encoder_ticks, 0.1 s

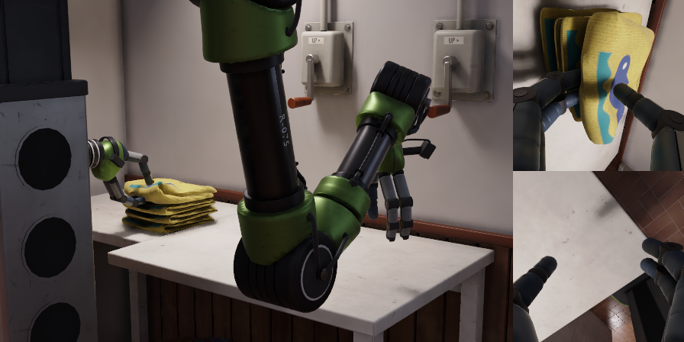R joints 0 6 126 31 -98 140, 501 -164 122, 9 0 -100, -61 -79 -6, 89, tips 0 -54 145, 12 53 147, -12 53 147. L joints 48 -5 111 76 -55 111, 526 457 93, 74 -6 -67, 67 -5 74, 30, tips 0 25 145, 12 -23 146, -12 -23 146. Torso joints 551. Base. Camera -561 -764 431, 76 62 -18, 63 -77 -1
2046,2111,3480,2396,938,3644,89,0,-54,145,12,53,147,-12,53,147,2589,1989,3307,2914,1427,3307,30,0,25,145,12,-23,146,-12,-23,146,551,0,0,2048

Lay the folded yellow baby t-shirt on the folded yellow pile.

2046,2111,3480,2396,938,3644,90,0,-54,145,12,52,147,-12,52,146,2589,1990,3312,2910,1426,3314,39,0,29,145,12,-28,147,-12,-28,146,551,0,0,2048
